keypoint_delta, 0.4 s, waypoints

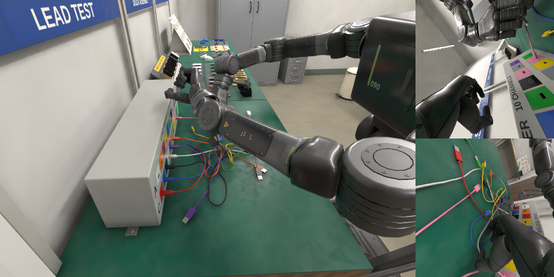R 4 415 700, -44 90 2, 12 8 -99, 21, tips 17 19 106, 18 67 108, 6 43 74, -10 41 66, -21 39 59. L -112 223 599, -91 -2 42, -41 22 -88, 10, tips 17 -29 107, 17 -65 108, 6 -43 74, -10 -40 66, -22 -39 59. Base. Camera 431, -1 56 83, 100 2 0

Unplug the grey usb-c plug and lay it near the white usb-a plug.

R501502504497499499504501491t500500500i500500500m500500500r500500499l501500500 L500500500498501495502499503t500500500i500501500m500500501r500500500l500500500 B500501500
